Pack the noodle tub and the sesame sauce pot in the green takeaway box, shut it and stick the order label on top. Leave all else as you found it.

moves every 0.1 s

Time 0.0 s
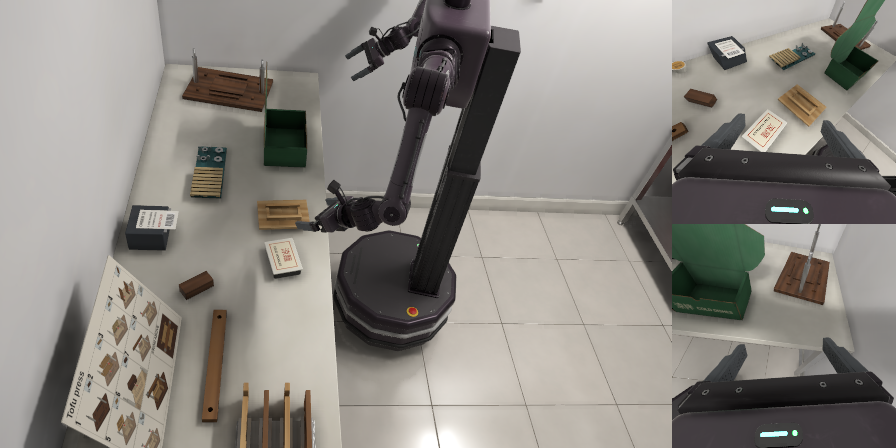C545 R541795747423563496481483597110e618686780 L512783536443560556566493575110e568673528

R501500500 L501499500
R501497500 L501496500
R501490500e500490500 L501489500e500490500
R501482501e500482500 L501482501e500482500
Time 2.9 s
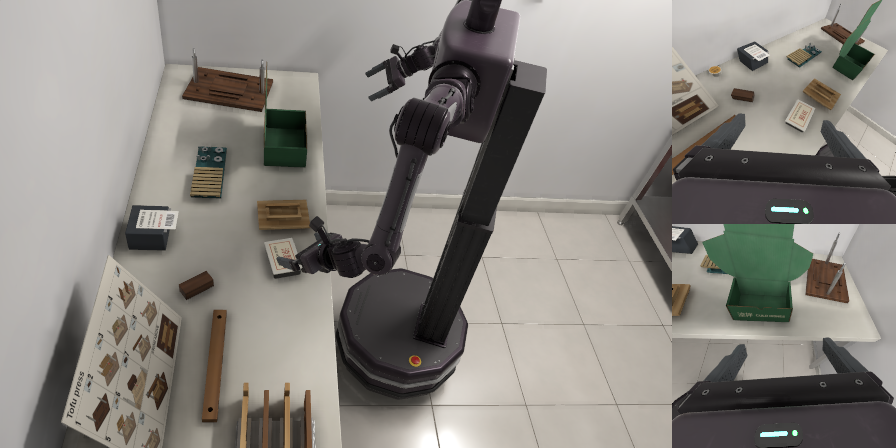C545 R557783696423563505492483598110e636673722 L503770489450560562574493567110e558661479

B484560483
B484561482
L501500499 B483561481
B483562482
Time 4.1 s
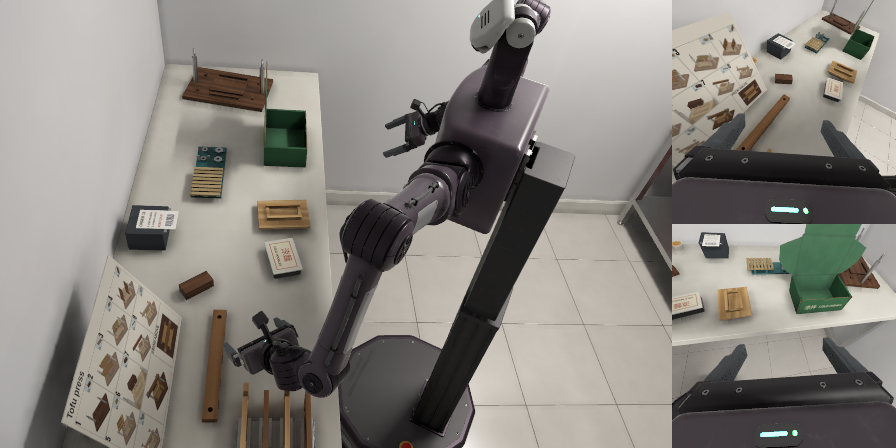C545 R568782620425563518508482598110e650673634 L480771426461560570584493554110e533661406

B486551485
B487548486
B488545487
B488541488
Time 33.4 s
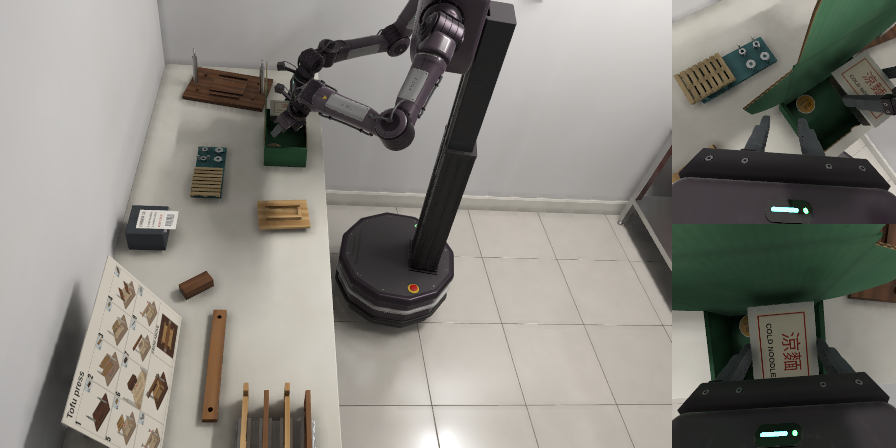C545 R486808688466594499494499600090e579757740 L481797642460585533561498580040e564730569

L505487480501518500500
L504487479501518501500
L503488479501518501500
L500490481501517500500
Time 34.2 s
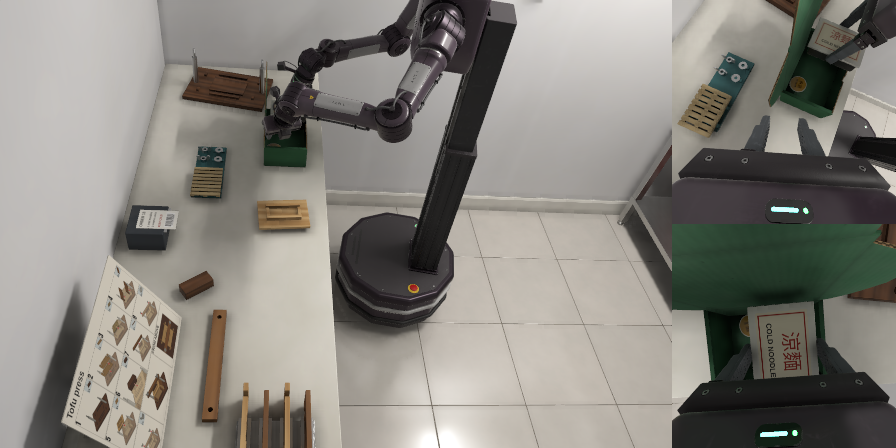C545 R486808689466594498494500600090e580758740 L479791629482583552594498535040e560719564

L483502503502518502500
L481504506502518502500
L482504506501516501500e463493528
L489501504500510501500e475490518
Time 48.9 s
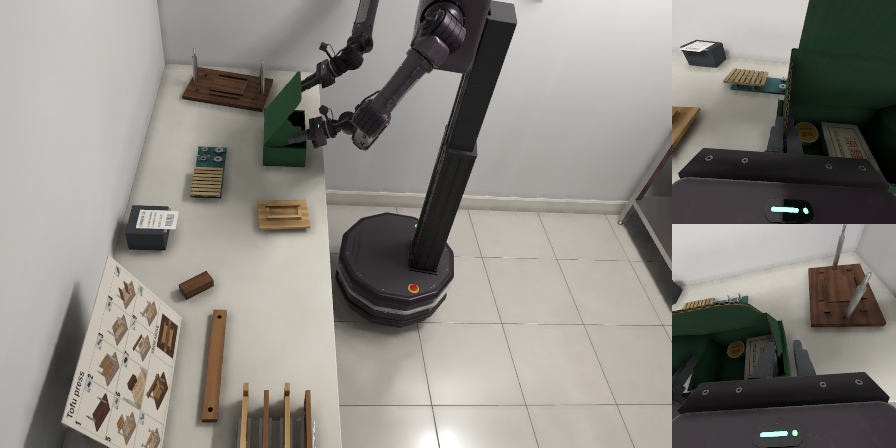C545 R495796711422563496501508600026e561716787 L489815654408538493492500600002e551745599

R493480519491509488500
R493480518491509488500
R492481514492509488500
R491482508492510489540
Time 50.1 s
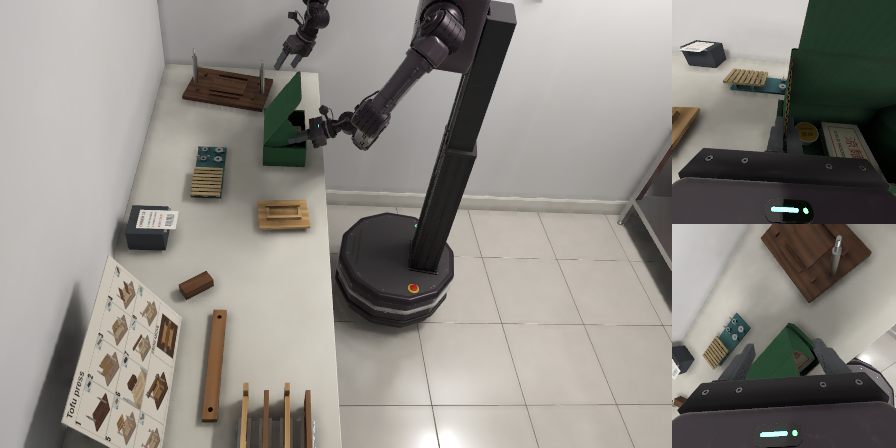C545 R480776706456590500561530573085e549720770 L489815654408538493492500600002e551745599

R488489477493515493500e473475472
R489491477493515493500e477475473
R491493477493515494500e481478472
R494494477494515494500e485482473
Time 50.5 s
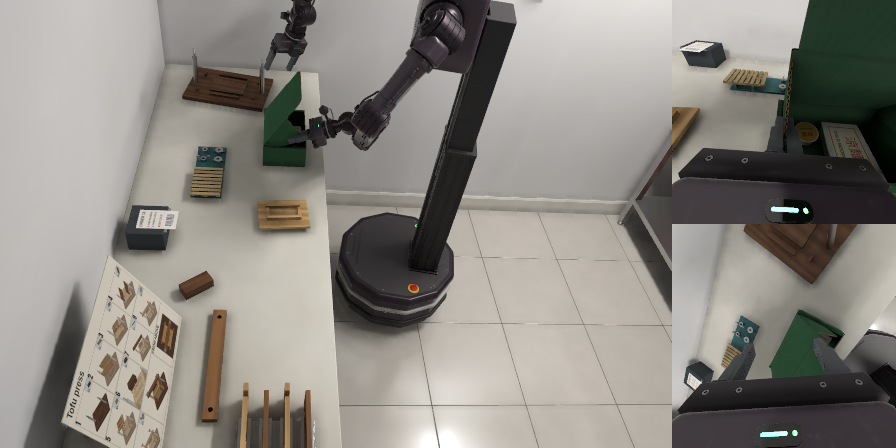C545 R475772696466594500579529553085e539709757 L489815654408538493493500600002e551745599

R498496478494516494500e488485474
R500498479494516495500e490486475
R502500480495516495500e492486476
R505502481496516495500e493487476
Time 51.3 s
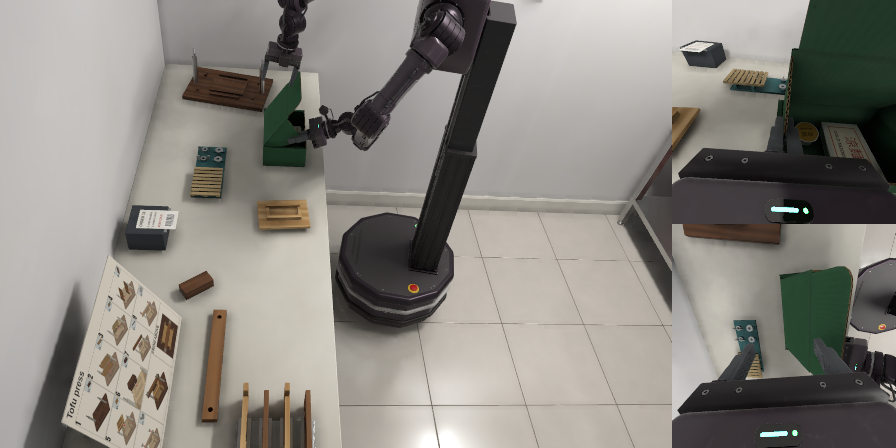C545 R477774679481598499598519508085e533698738 L489815654408538493493500600002e551745599

R502499501
R502500501500500500500
hold
hold
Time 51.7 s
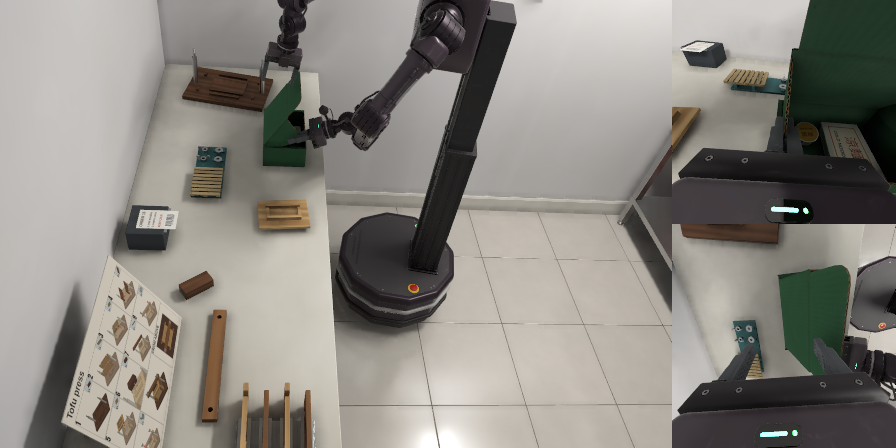C545 R477774679481598499598519507085e533698738 L489815654408538493492500600002e551745599

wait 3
R501499501
hold
hold
R511506501500500498500e501500503
R520514502500500496500e501501505
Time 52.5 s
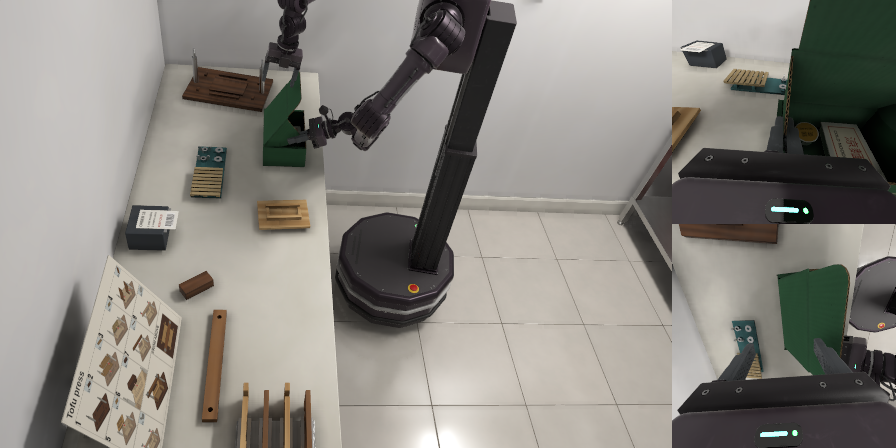C545 R478775679483598499598517508085e533698738 L489815654408538493492500600002e551745599

R521518502e501501506
R519519502e501501507
R517522502e501503505 L500499501500500500500
R514526502e501504502
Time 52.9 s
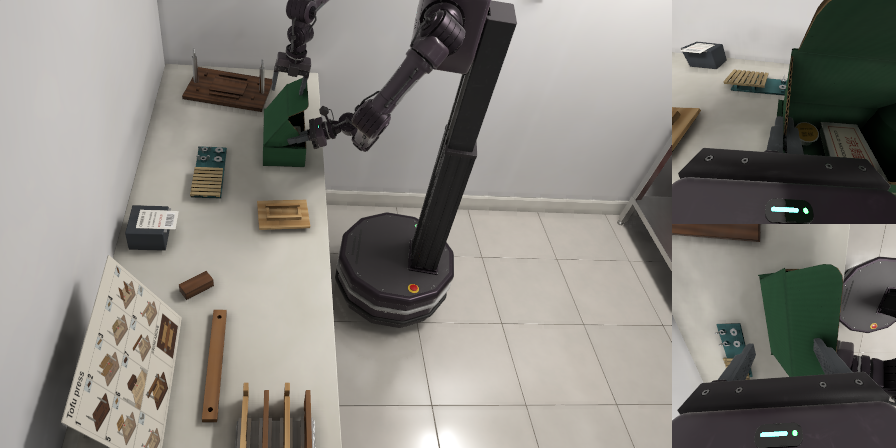C545 R486783679485599499599515507084e533699741 L489815654407537493492500600002e551745599

R511527502e501507499
R509527502
R504527502
R498526501
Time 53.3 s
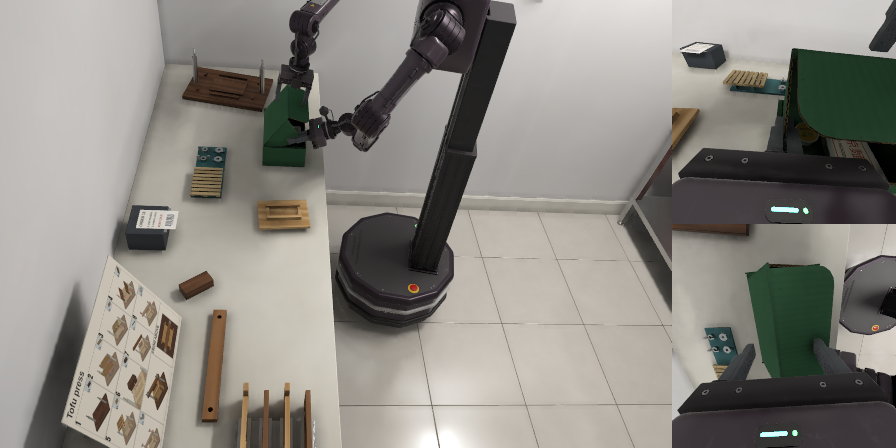C545 R488795679485599499599515507084e534703741 L489815654407537493493500600002e551745599

R493523501
R489519501
R493511501
hold
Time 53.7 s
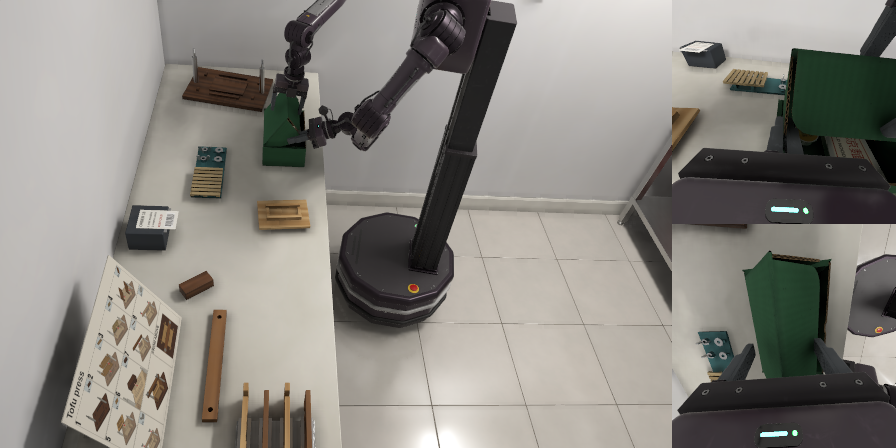C545 R485803679486599499599514508085e534707736 L489815654408538493493500600002e551745599

R500500501
R500500501500500500464
hold
hold
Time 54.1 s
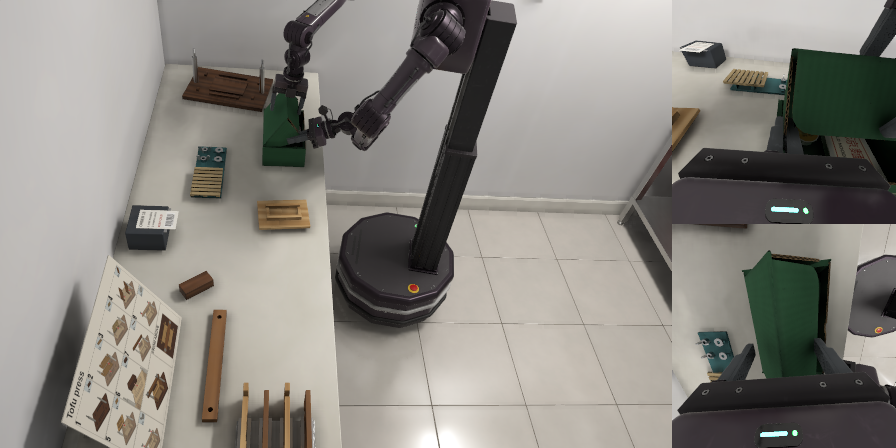C545 R485803679486599499599514508085e534707735 L489815654408538493493500600002e551745599

hold
hold
hold
hold
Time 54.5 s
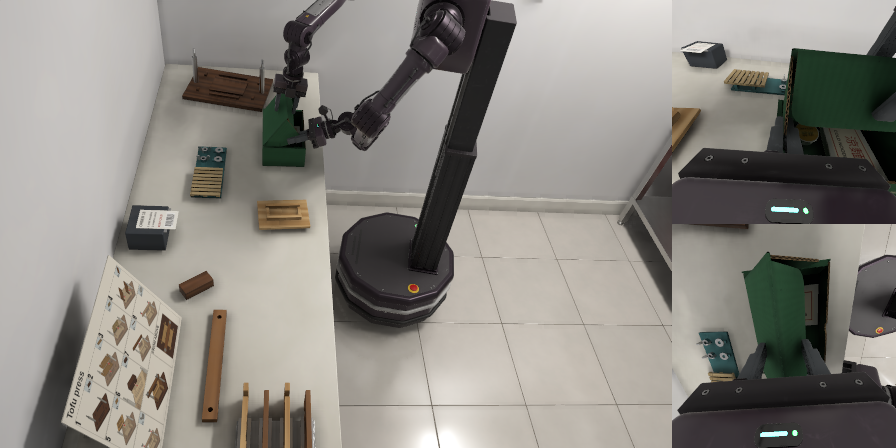C545 R484803679486599500599514508050e534707736 L489815654408538493492500600002e551745599

L502499501
L502499501500500500518
hold
hold
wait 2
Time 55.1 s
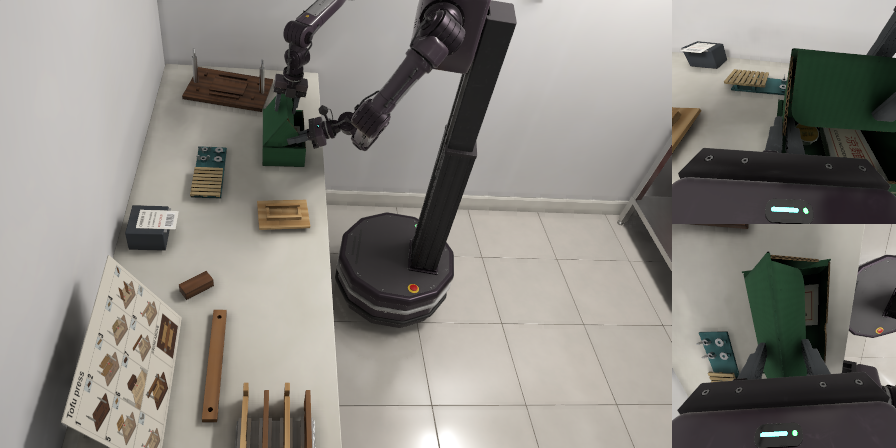C545 R484803679486599500599514508050e534707736 L489815654408538492492500600012e551745599

hold
L503498501
L514494501e507504496
L526490502500501500500e524513491
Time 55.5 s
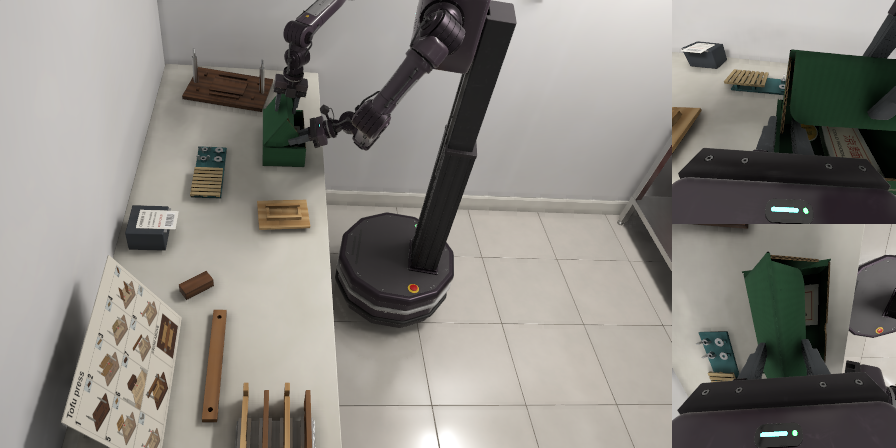C545 R484803679486599500599514508050e534707736 L491814654408538493492500600020e552746599

L531488502e543520486
L536485501e559522485
R502500501499500501500 L541482499501499501510e565518487
R505504501499500507500 L535484491504498501500e553508486
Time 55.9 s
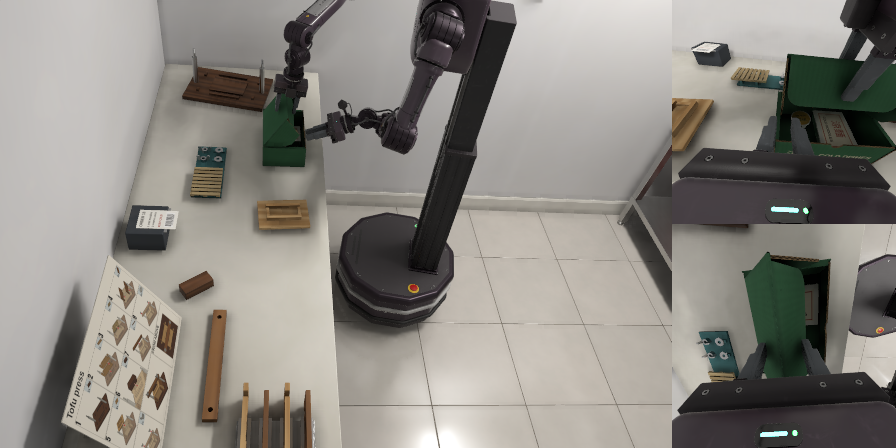C545 R484803679485599499599515508050e534707736 L507808655408539493493499600020e576754593

R509510501499500514500 L525487483507496501500e534498482
R511513502499500517500 L514491476511495500500e524491477
R510515501499500518500 L506495469514494500500e522486473
R509516501499500518500 L502497465515493500500e521483471
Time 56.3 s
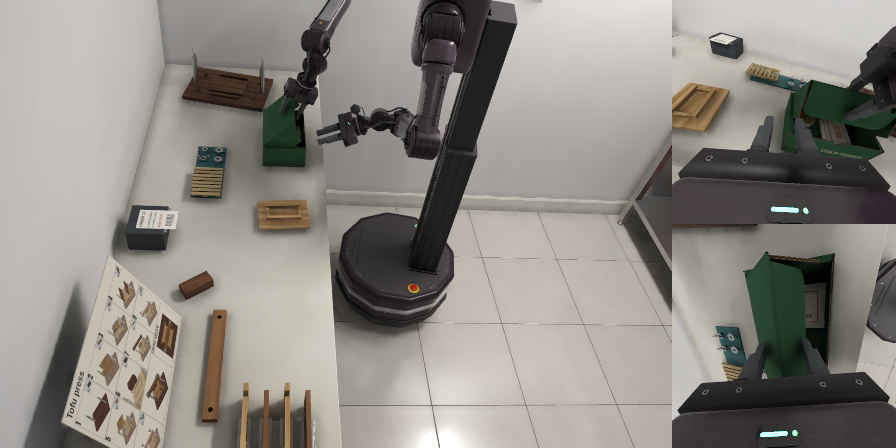C545 R488807679461592497592539507049e536710746 L514804645408539493485483597030e590751583

R509516501499500518497 L500497464516493500514e519481472
R508516501499500518509 L498498464516494500500e518478473
R507515501499500516510 L497499463516494500500e512476474
R506511502500500507509 L495500462516494500500
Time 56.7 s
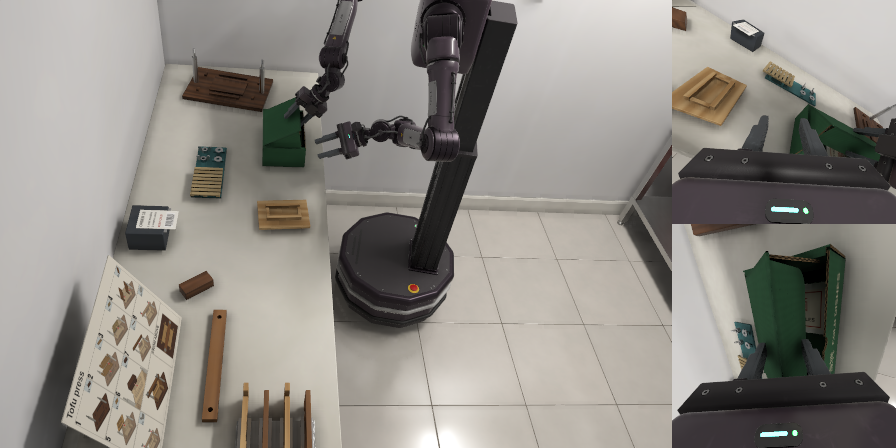C545 R491814679438578495578562506048e538714748 L514803629409541494476460588044e597741571

R506506502501500495500 L493500461515494500500
R505502502501500487500 L493501460515494500500
R505499503501500483528 L492501460516494500500
R507499503501500481500 L492501461516493500500
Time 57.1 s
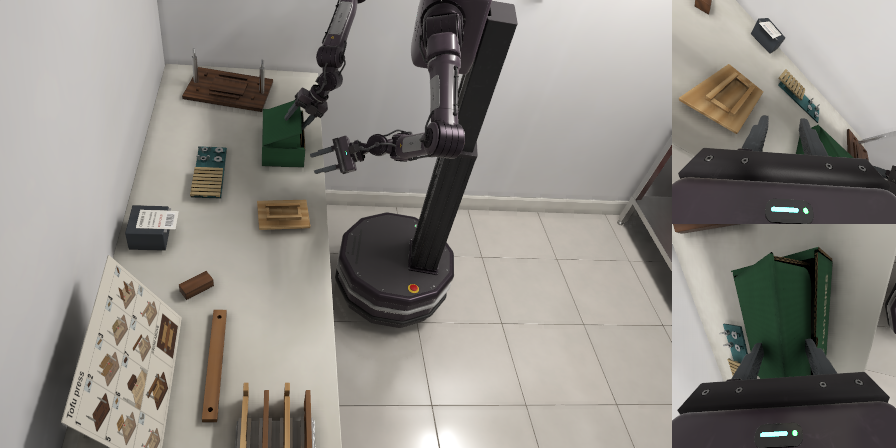C545 R493815679451587496587550507059e538715748 L511804610409541496469440573044e595728561

R509499503501500481500 L492501461516493500500
R512499502501500481500 L493501460516494500500
R514499502501500482500 L493500461515494501500
R511503502500501488500 L496500475510496500500
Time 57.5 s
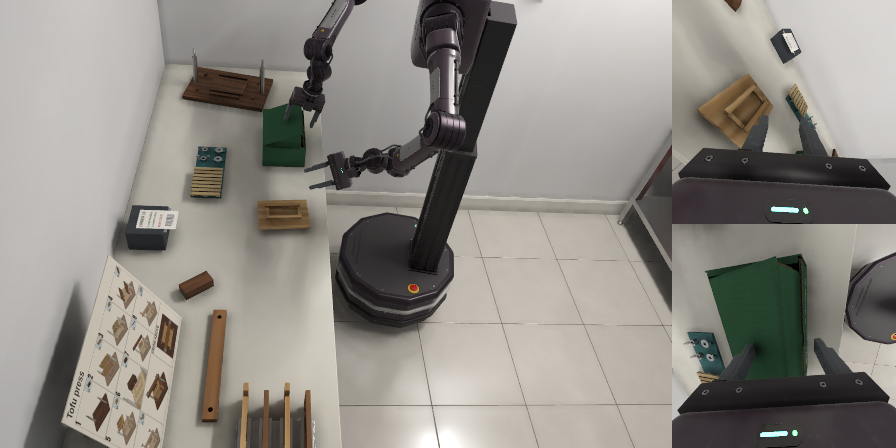C545 R497815680477597498597523508088e538715745 L507805592409541497464424553044e592717555

R507510502500500495500 L499499492504498500500
R506514502 L501499500
R505514502
R504515501
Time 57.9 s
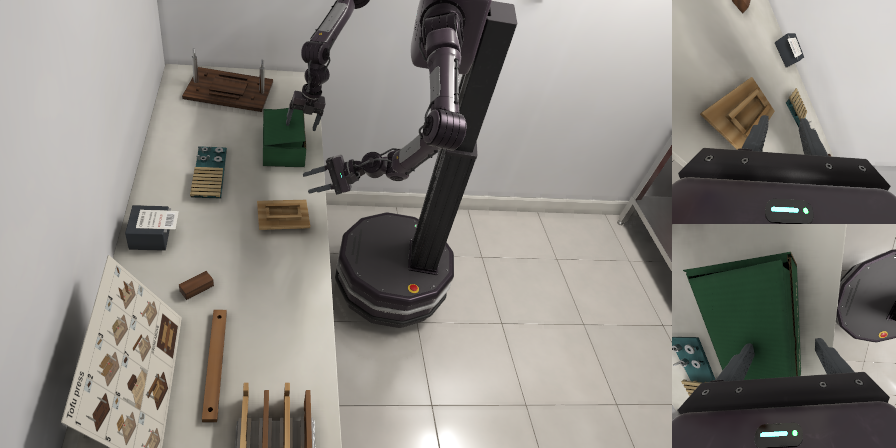C545 R499820680481598498598519508088e539718743 L507805590409541497463422550044e592716554

R503513501
R502498502
R501482503
R497474510501498502500
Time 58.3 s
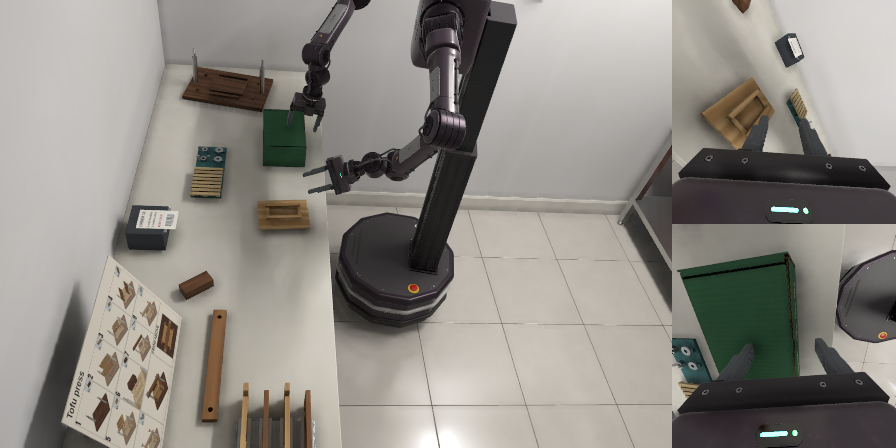C545 R500819681481598498598519508088e539718744 L507805590409541497463422550044e592716554

R494474520502496504500e496481517
R489478530503493506500
R486482539504490507500
R485483543504489508500
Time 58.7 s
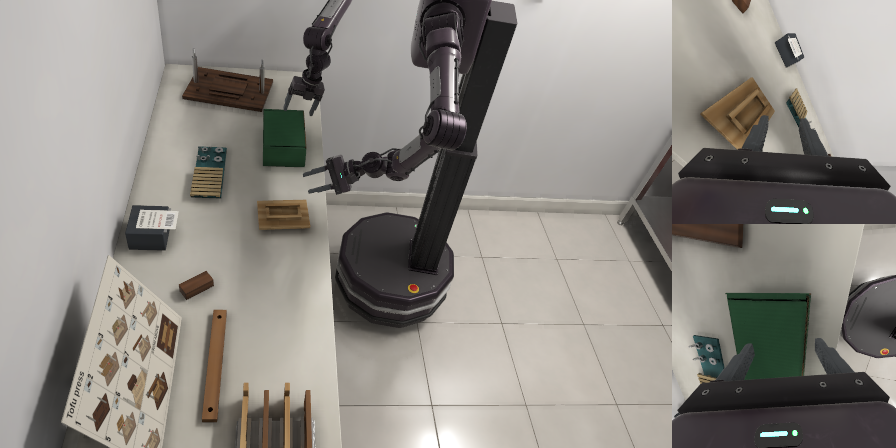C545 R494809693473596500594527519088e538709756 L507805590409541497463422550044e592716554

R484482544504489508500
R484483545504489508500
R484483545504488509500e513479533
R484483544504488509500e515479532
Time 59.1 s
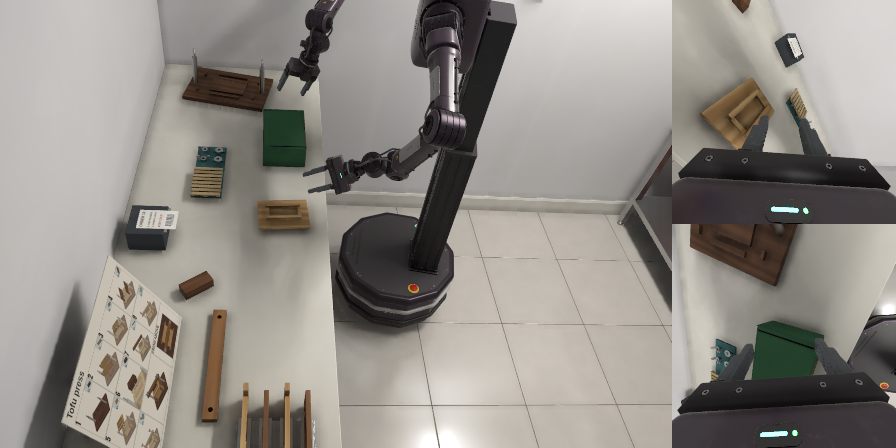C545 R486802712460592500585537537088e543700772 L507805590409541497463422550044e592716554

R484483543504489509500e517481530
R484483544504489508500
R484483543503489508500
R490488528502493506500
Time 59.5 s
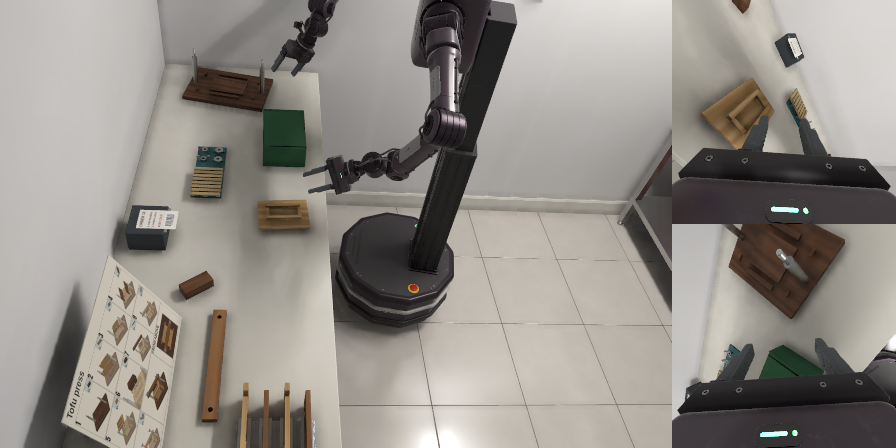C545 R478795731449586497572545553088e551693785 L507805590409541497463422550044e592716554

R498495511
hold
R501500499500500500500
hold
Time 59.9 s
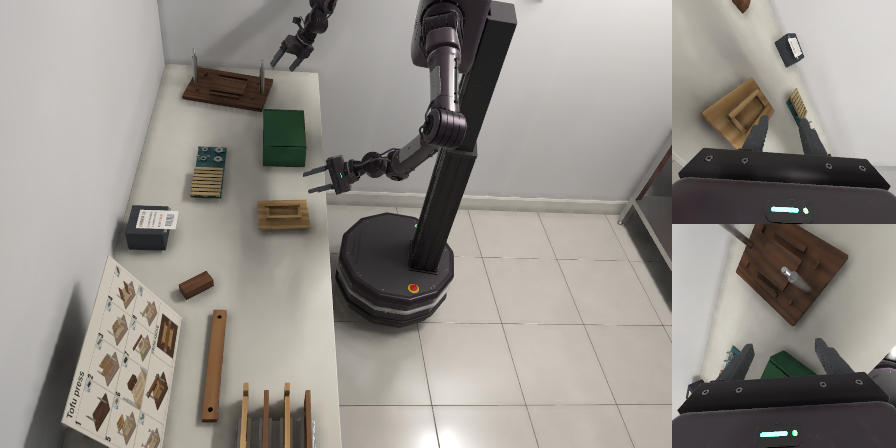C545 R477793734447585496570546555088e553692787 L507805590409541497463422550044e592716554

hold
B501502498
B506510491
B513523479
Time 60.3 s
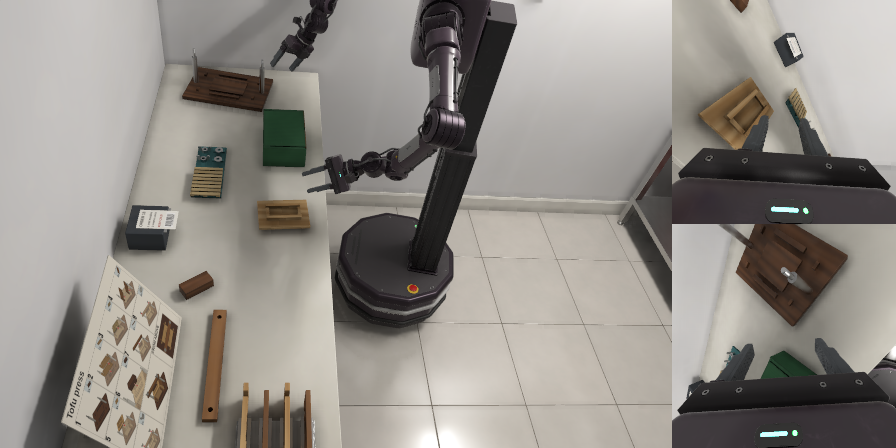C545 R477793735447585496570546554088e553692786 L505804590409541498464422551044e589716553

B520535469
B525542462
B528546459
B527545459
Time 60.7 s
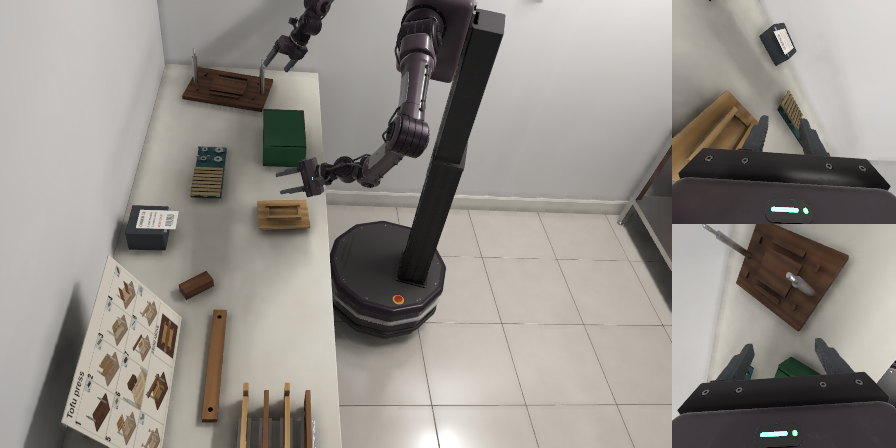C545 R470793733447585503576546547088e552692777 L482805586409541508469422554044e563716541

B524539464
B518530472
B511518482
hold
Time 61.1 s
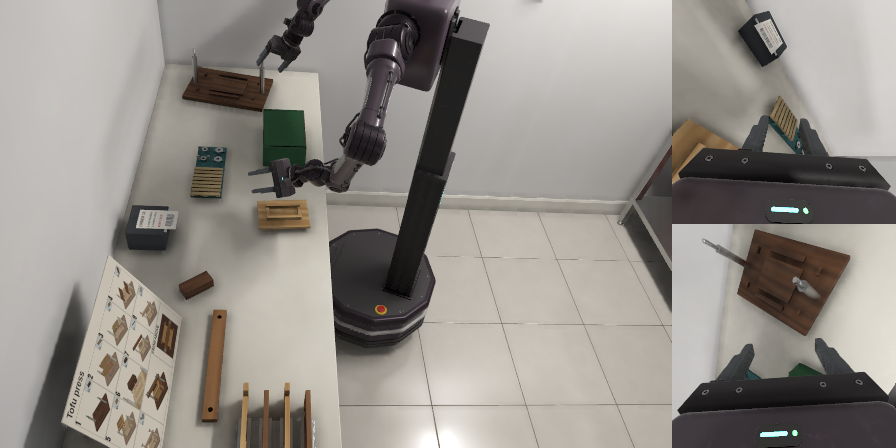C545 R465794733448585507580545539088e552692770 L464805586410541516474422557044e540716534

hold
hold
hold
hold
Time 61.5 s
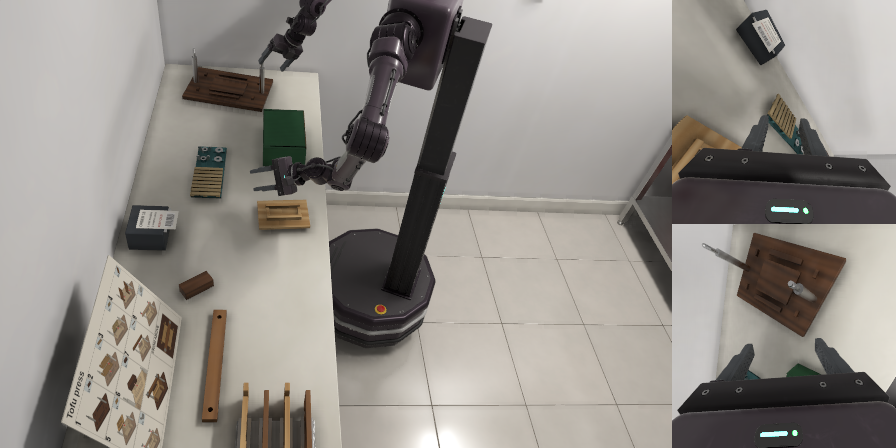C545 R467793735447585507580546539088e551692770 L466804588410541516474422557044e541716534

hold
hold
hold
hold
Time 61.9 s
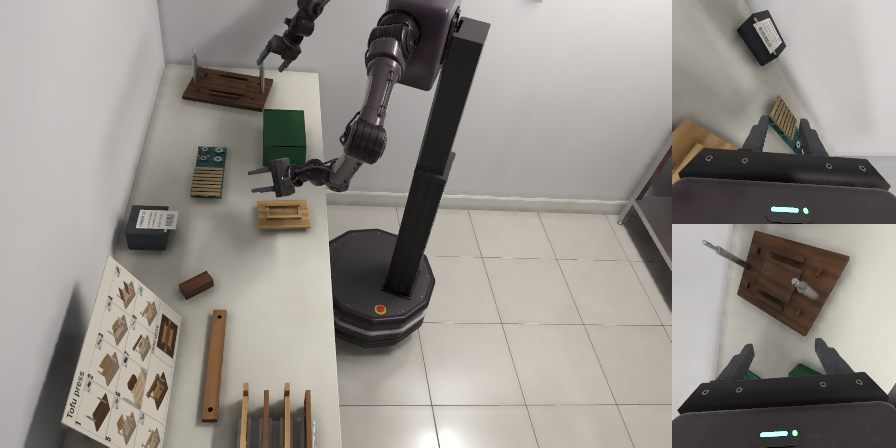C545 R466794733448585507580546539088e551692770 L464805587410541516474422557044e540716534

hold
L485500488506497499500
L469501475513495498500
L463501471515495497500
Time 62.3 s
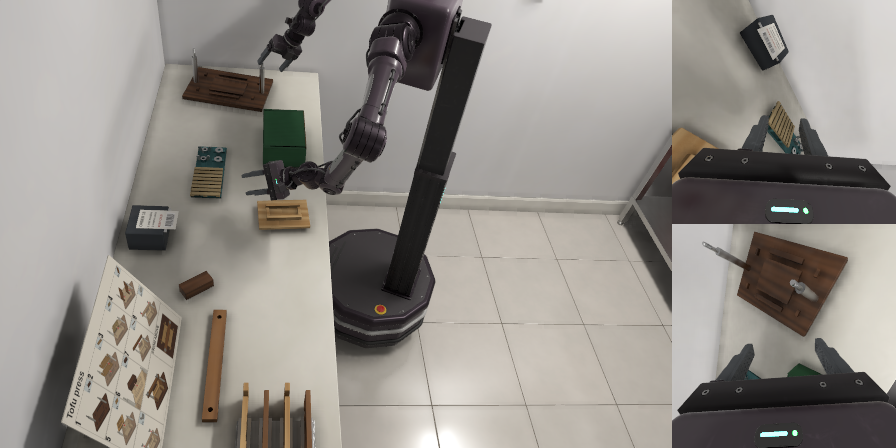C545 R466793734448585507580546539088e551692770 L458805581410541517471417548044e539714534

L464501471515494497500
L466500472515494497500
L466499472515494497500
R502499501 L466499472515494497500
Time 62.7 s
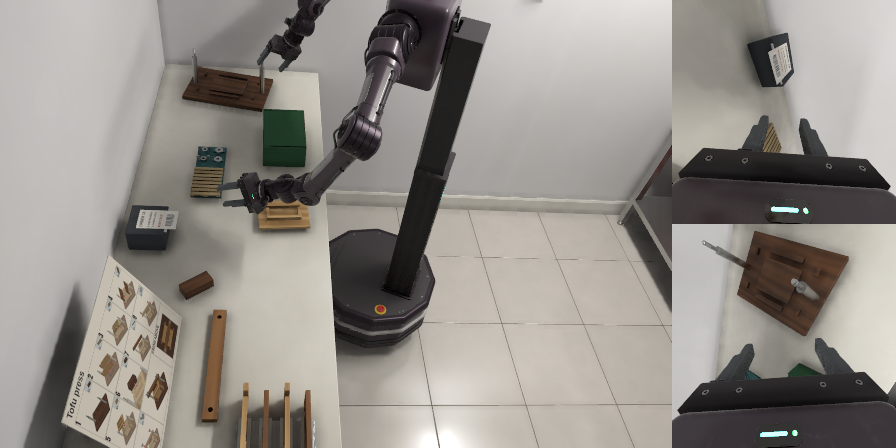C545 R466793734448585507580546539088e551692770 L442806568410540518465410524044e536713534

L466500472515494497500
L466501472514494497500
L468500474513494497500
L482499484508496498500
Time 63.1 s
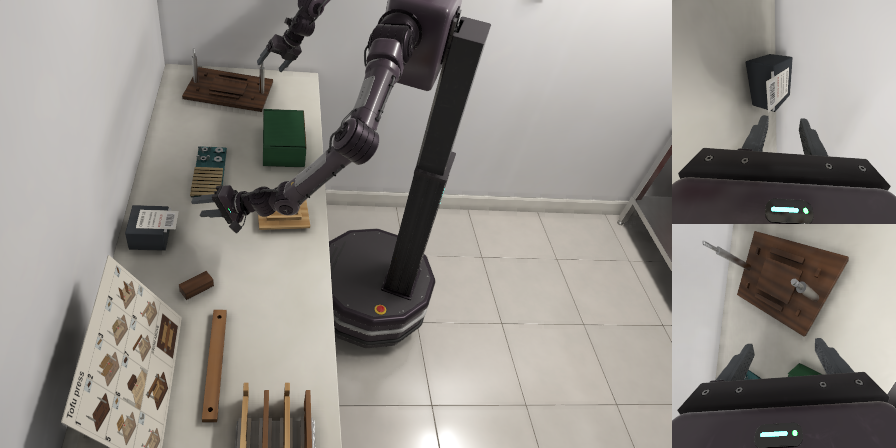C545 R466793734448585507580546539088e551692770 L426807555410539519460408500044e535719537

L496499495
hold
L502498501500500500500
hold
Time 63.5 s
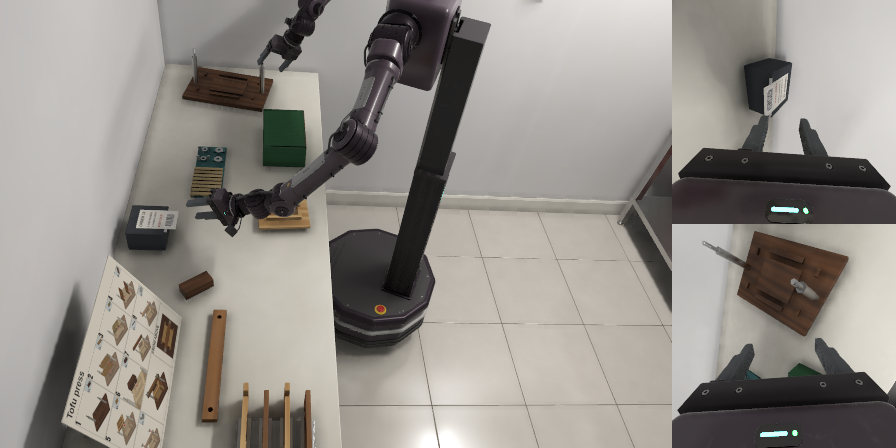C545 R466793734448585507580546539088e551692770 L425807553410539519460409497044e535720537

hold
hold
L502499501
L497506502500500501500
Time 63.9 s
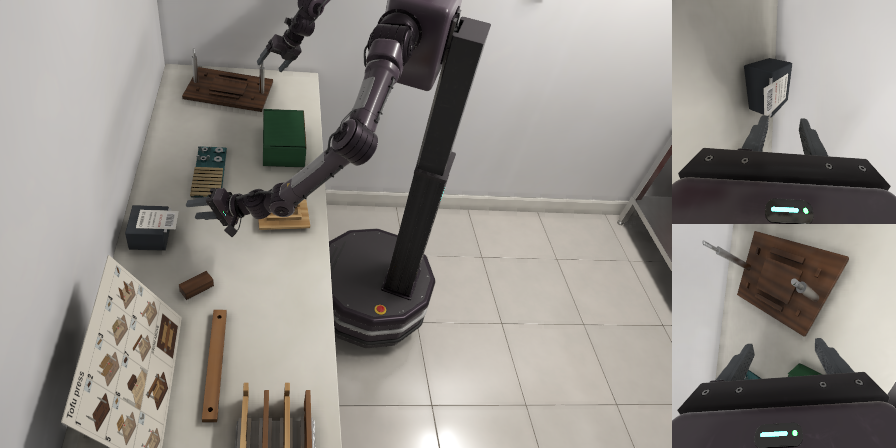C545 R466793734448585507580546539088e551692770 L425807553410539519459409497044e535720538

L488519503499501504500
L482526505500501505500
L480524506500501504500
L480518506
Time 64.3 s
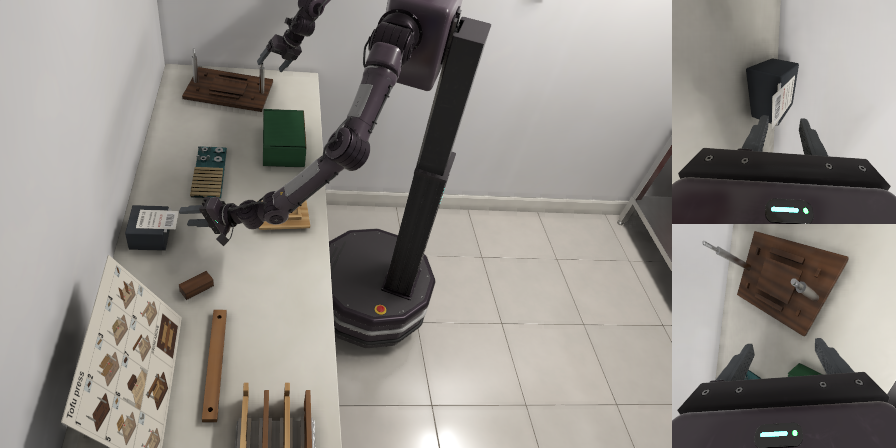C545 R466793734448585507580546539088e551692770 L417817555408534520465406498044e531735549

L482511506500500501500
L484506505
L486504504
L491502503
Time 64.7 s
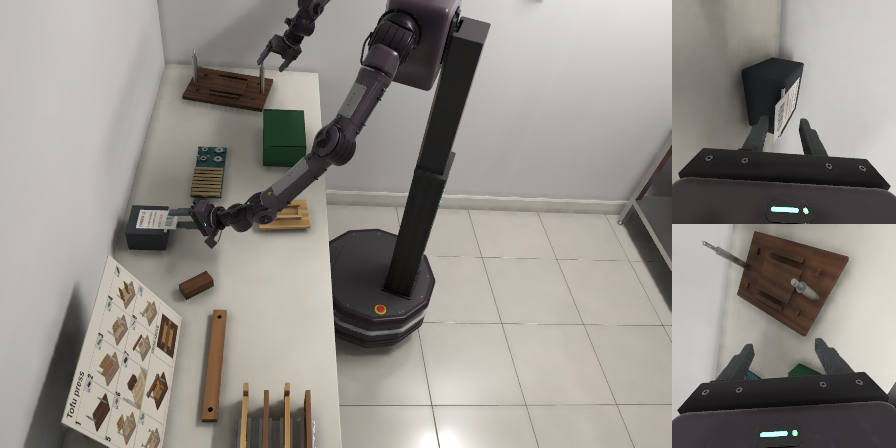C545 R466793734448585507580546539088e551692770 L409821557408533521466406498044e523741561

L497500502
hold
hold
L502498500500499500460
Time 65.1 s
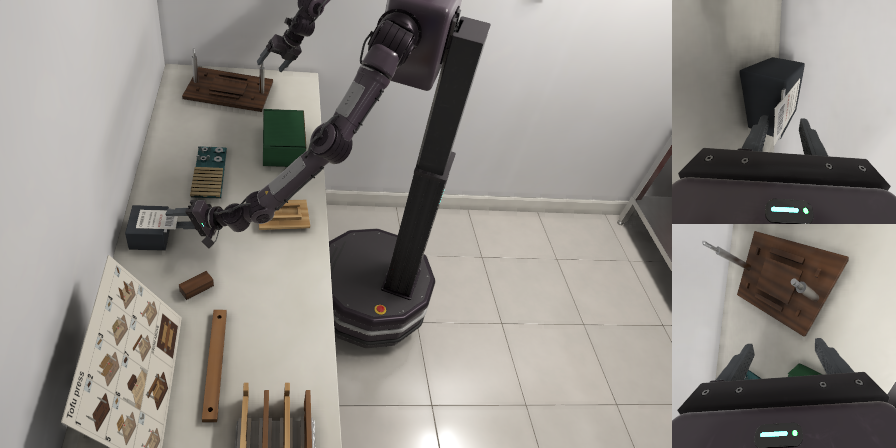C545 R466793734448585507580546539088e551692770 L408822557408533520466406498044e522742562

L502498501500500500460
L501498501499500500460
hold
L502498501500500501471
